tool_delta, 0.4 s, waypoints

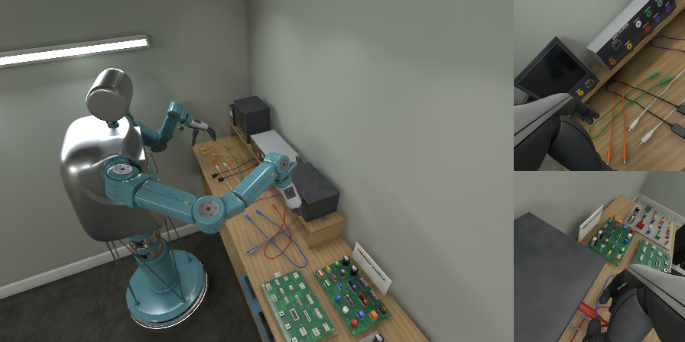R 111 755 730, 7 88 47, 35 42 -84, 15, tips 16 25 106, 17 67 107, 7 44 68. L -314 757 1217, 0 100 0, -92 0 -40, 96, tips 15 12 123, 21 -106 124, 4 -106 125. Base. Camera 1743, -2 62 78, 100 4 0

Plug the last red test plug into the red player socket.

R455484496498485465497t501503500i500499501m500500505 L500500500 B500501500
